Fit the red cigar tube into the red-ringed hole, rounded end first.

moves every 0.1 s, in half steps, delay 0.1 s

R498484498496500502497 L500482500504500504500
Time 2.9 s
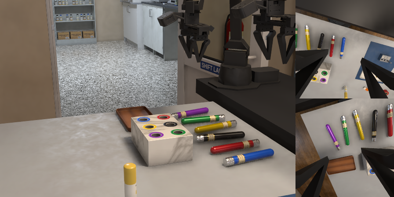C517 R532556548501600502529501404066 L576545485502600498528498404066

R508492488496500504500
R521504471494500506500
R538522449492500510500
R557544428493498516495
R569558415491496522500
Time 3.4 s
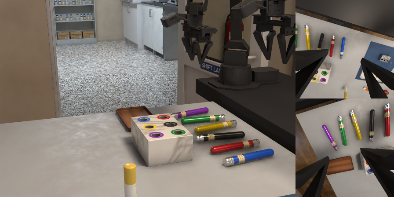C517 R534558544498600500528500404058 L576545485502600498528498404066

R577564409491494526497
R577566405489494528500
R572568401489496530497
R566568399487496530500
R562568398487496532500
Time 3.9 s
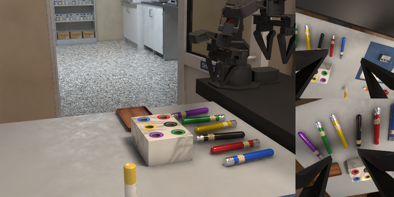C517 R549572526481598495529500404052 L576545485502600498528498404066

R556564394485494535500
R552558388483494537495
R548554390483494537500
R544548398483494535497
R535538411485496527500
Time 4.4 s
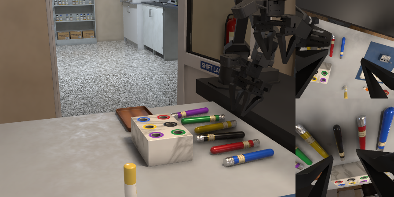C517 R559589508460591489531501405044 L576545485502600498528498404066

R527528425489496518500
R516512443
R507498462
hold
hold
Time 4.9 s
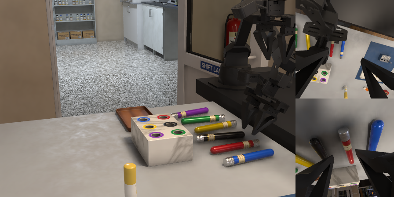C517 R564597498452587485533502405044 L576545485502600498528498404066

R501478484
R495488480490502500500
R491502474
R489518472488504500500
R487526472
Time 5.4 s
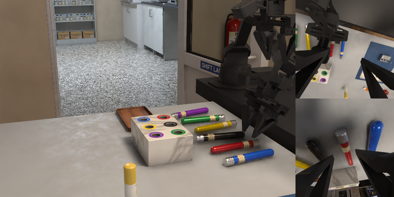C517 R564599497452586485532501405044 L576545485502600498528498404066

R487522478
R489510480492502500460
R493496482492500500460
R493486484492500500461
hold
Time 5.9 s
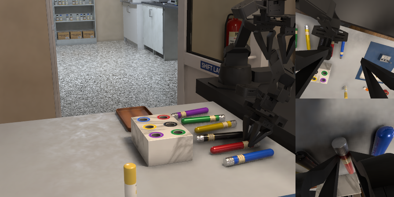C517 R563606496452586484531500405020 L576545485502600498528498404066

hold
hold
R484458507494502500500
R475434523494504496500
R463400541490510488500
R456370544483518477500
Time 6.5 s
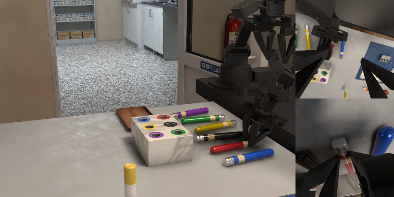C517 R562606497452587484531500405019 L576545485502600498528498404066

R453360540479522469500
R455368536479526463500
R457380532479528461500
R459388528479528461500
R459390522477528461500
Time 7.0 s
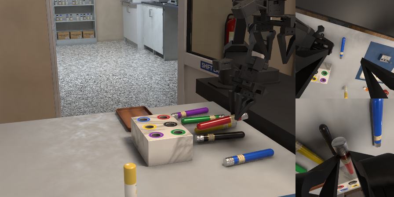C517 R555588506468593484516488402019 L576545485502600498528498404066

R457392518476528459500
R452392512474528459500
R446390508475528461500
R440390504473528461500
R438392500473528463500
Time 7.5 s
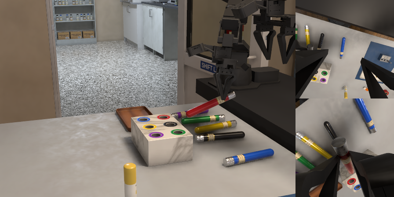C517 R547576511492597479492479403019 L576545485502600498528498404066

R438394498473528463500
R438394496475528463500
R438402494475528463500
R438418494477528461500
R436436496479528461500
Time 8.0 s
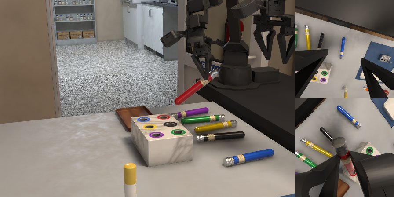C517 R535562512512594467467472410019 L576545485502600498528498404066

R436444496479528461500
R436446496479528461500
R436448496479528461500
R438452498479528461500
R442456498479528461500
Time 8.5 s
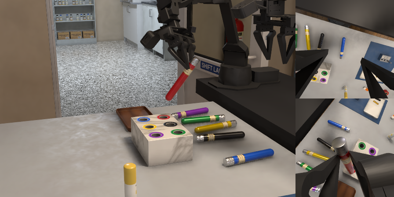C517 R524555512530583454443476421019 L576545485502600498528498404066

R444460496479528461500
R446464494479528461500
R452470494479528463500
R458474496479528463500
R462480495479526465500
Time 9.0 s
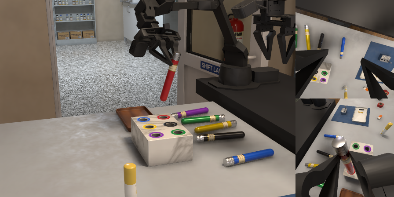C517 R513553511541568439424488436019 L576545485502600498528498404066

R468492497483524467500
R474506499487520472500
R480512501489516480500
R488506500492510488500
hold
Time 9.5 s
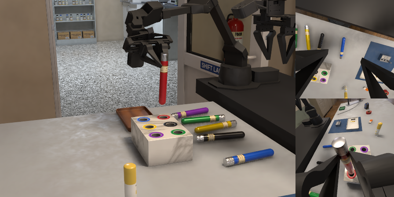C517 R507554511543553427414499449019 L576545485502600498528498404066

R496490500
hold
hold
R498494502494500500500
R500502502494500498500
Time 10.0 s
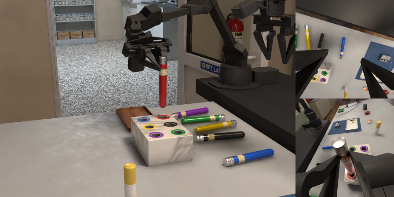C517 R507556511543551426413501450019 L576545485502600498528498404066

R500516502
R500524500496502498500
R498526498
R496524498
R496524498
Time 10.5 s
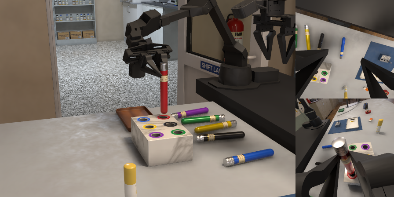C517 R508561511544550425413502450019 L576545485502600498528498404066

R494526498
R496528498
R496532498
R496532498
R496530500
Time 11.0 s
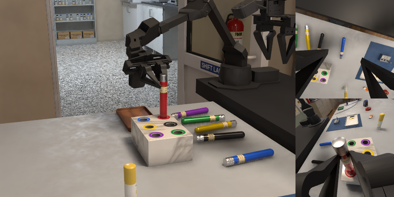C517 R507569511544550425413502450019 L576545485502600498528498404066

R498526500
R498522502
R496518500
R496514500
hold
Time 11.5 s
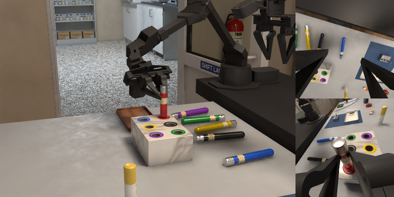C517 R508577511544550425413502450019 L576545485502600498528498404066

R496500500
hold
hold
R498470496494500504500
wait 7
R498470496494500504524
hold
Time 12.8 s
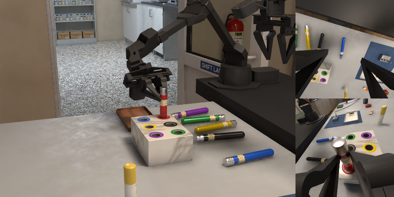C517 R507578511544549425413502450019 L576545485502600498528498404066

hold
hold
R494470500496500504510
R489470514498500502500
R477464533498500502503
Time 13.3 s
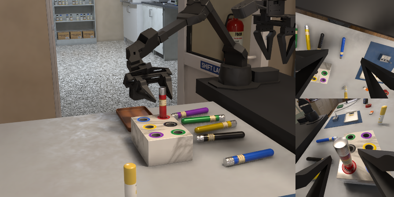C517 R507578511544549425413502450053 L576545485502600498528498404066

R464438553
R452408568496502502503
R449374570
R452354564494502506504
R460350552
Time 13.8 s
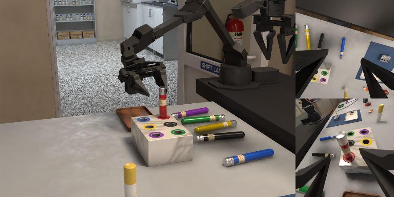C517 R503573520546549426414506450059 L576545485502600498528498404066

R469358541492500510503
R477378533
R485396527
R491418518
R494432510
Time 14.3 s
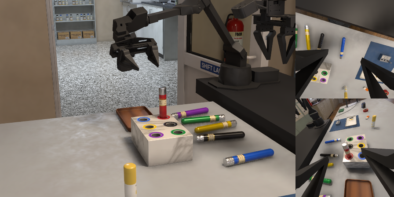C517 R497557528546549426414506450066 L576545485502600498528498404066

hold
hold
hold
R498450502
hold
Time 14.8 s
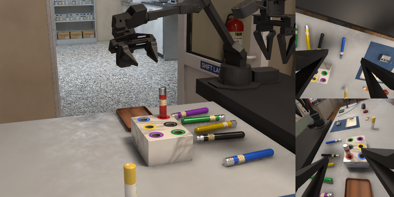C517 R496555529546548426414506450066 L576545485502600498528498404066

hold
hold
hold
hold
hold
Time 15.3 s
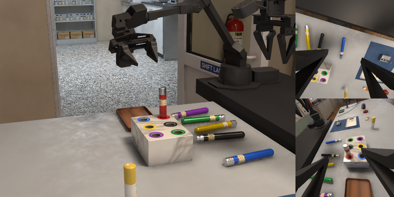C517 R496555529546549426414505450066 L576545485502600498528498404066

done
